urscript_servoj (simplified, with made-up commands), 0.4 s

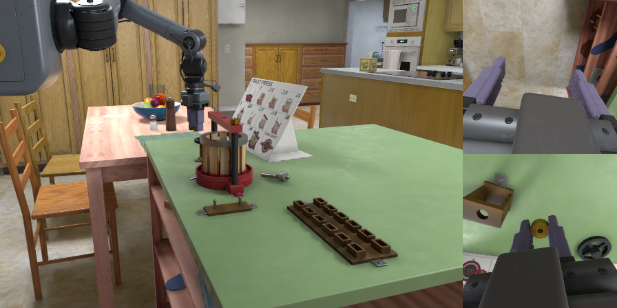R joints 107 -3 113 116 63 6 31, 326 -513 100, 0 0 -100, 79 62 0, 25. L joints 156 7 -138 120 -29 43 -162, 387 63 298, 0 0 -100, 0 -100 0, 94. Torso joints 561. Base. Camera -1043 -420 380, 95 -15 -27, -16 -99 0
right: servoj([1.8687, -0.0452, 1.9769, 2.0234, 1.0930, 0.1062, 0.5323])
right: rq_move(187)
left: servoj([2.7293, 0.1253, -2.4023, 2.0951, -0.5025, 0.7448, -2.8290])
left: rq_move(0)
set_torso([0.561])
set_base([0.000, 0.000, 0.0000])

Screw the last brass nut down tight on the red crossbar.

right: servoj([1.9562, 0.0014, 1.7614, 2.2058, 1.1884, 0.2069, -0.0243])
right: rq_move(255)
left: servoj([2.7273, 0.1245, -2.4030, 2.0967, -0.5022, 0.7412, -2.8286])
set_torso([0.563])
